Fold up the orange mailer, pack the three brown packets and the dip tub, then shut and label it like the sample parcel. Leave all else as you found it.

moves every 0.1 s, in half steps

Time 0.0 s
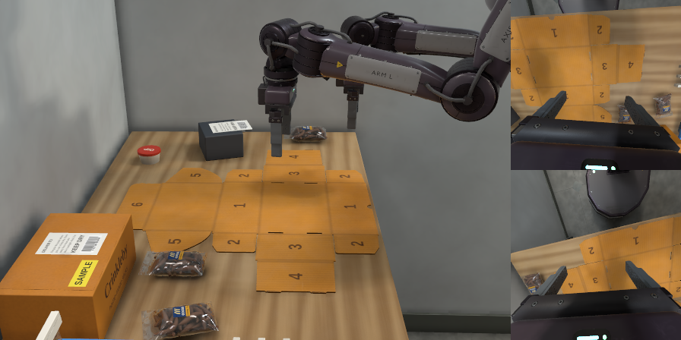C525 R557636621500600500482500402110e644587602 L510623549500600500482500402110e592582512

R502498498500500500460 L502498498500500500460
R497498508505504507460 L500498498497496510460
R487498518512508516460 L500498500492488525460
R484496528515510520500 L502498500491484537500
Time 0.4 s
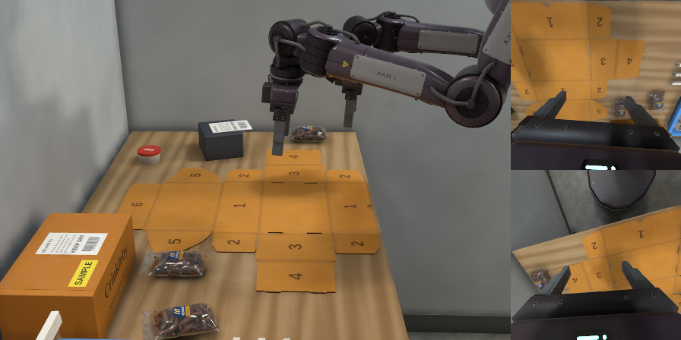C525 R555636624493600506478505403090e647587606 L510622549487599496488494401104e593584507

R481494532517512525460 L502498502492484541500
R477494533516514529460 L499498504492482543460
R473494535516512531472 L499496504494482546460
R473494535512510530500 L499496504496486544472
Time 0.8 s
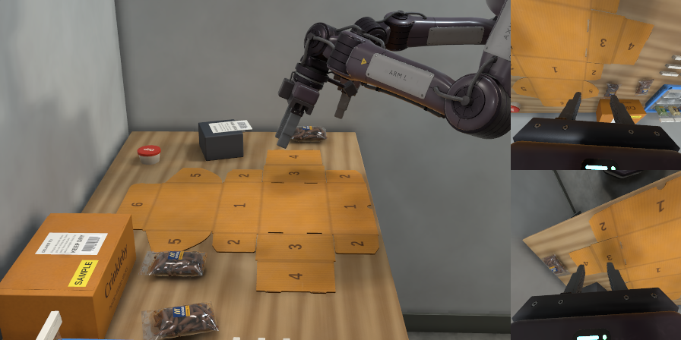C525 R550635631474594520467511406040e653583628 L510622550456589487505487401047e588581486

R473494535506510531500 L501498504500488542500
R473494531502508531500 L505500505504492541500
R474492529498504530500 L508502503507496535500
R474492525490500529500 L508502503512502528500
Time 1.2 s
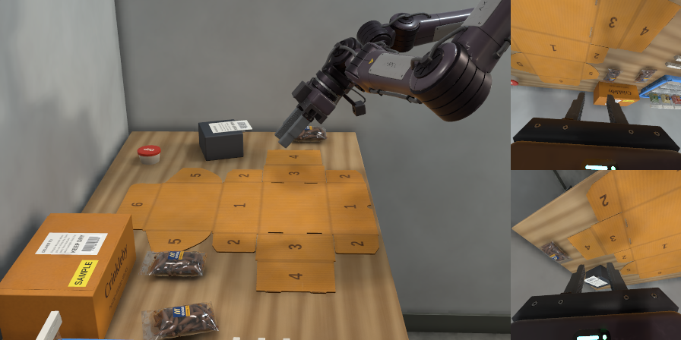C525 R543634639454586522461502408040e657577643 L510622551432572487513495401040e571567473

R475492521484496526500e518502484 L508506503515506522500
R475492517483494520500 L510508503516510514500
R476494513482490516500 L510510503517514506500
R481496509481488509500 L508514503517518496500
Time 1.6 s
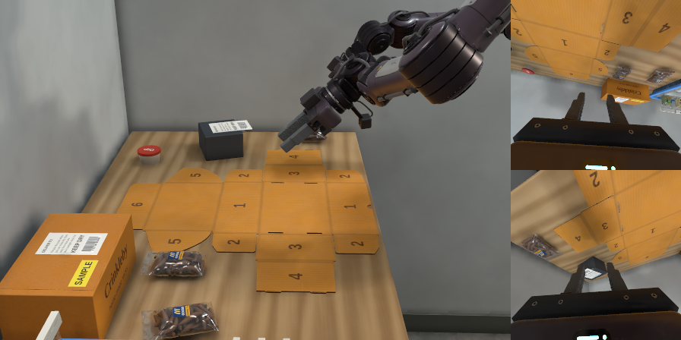C525 R538633642441580507467484407040e659578639 L511624552426567502505508400040e565558468

R483496506482488501500 L508516503516520488500
R484496502485488494500 L510516501511518481500
R486498500490488488500 L510518497507518477500e551528481
R490500501496486485500 L509518495504518472500
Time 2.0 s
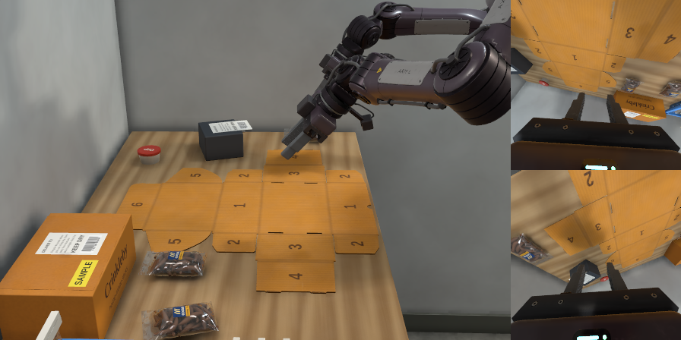C525 R534633643445583494475476406040e651580638 L512627552438577517493516402040e576564460

R492500501501486482500 L507518495498516469500
R492500501503488478500 L509518493495516467500
R494500499503490476500 L509516491495514467500
R496500497505490478500 L509514491492514469500
